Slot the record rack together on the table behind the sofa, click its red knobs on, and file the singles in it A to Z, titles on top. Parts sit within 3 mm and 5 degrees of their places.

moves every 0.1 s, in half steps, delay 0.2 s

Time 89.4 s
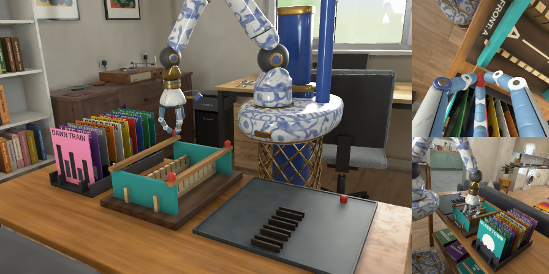C517 R469589552500600500448500415014t500485646i514508646m487508646e513460571

R502508499
hold
hold
R502496499
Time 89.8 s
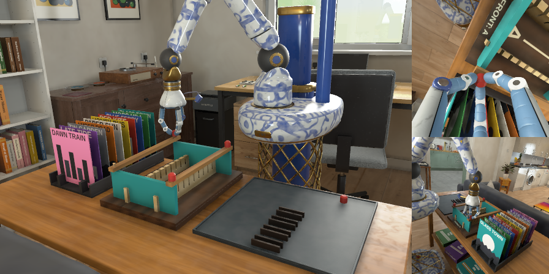C517 R469589552500600500448500415014t500486646i513507645m486508646e513460571

R502486499
R500486500
hold
R500496500
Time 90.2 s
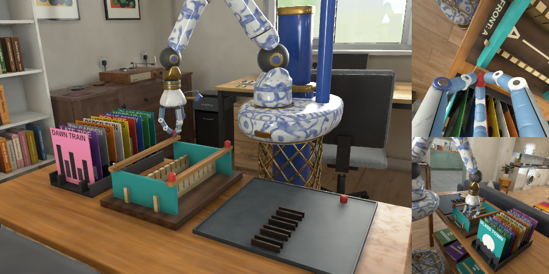C517 R470588552500600500448500415014t500485646i513508645m486508646e514460571

R500498500
hold
hold
R501506502
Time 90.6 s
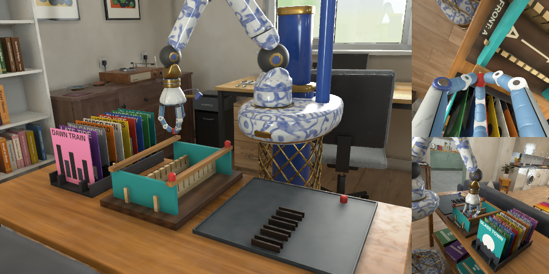C517 R470587552500600500448500415014t500485646i513508645m486508646e515459572

R501510502
R500514500i486493493m516492491
R500516500
R500510500
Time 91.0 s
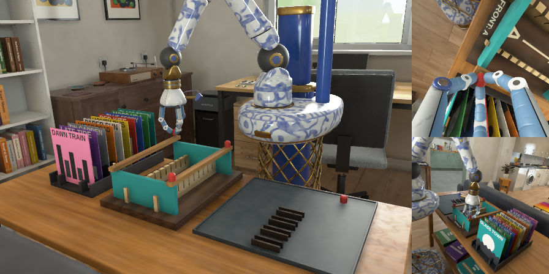C517 R470588553500600500448500415014t500485646i513508645m486508646e514460571

hold
R500508500500502500500
hold
R502506499
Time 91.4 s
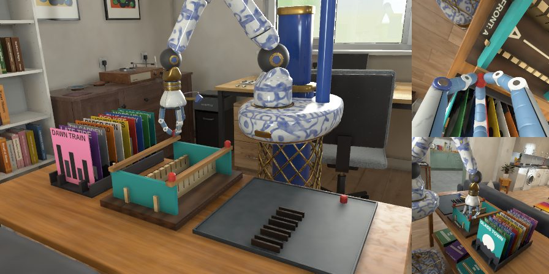C517 R470589553500600500448500415014t500486646i513508645m487508646e513460571

R502496499
R500488500
R500486500
R500490500
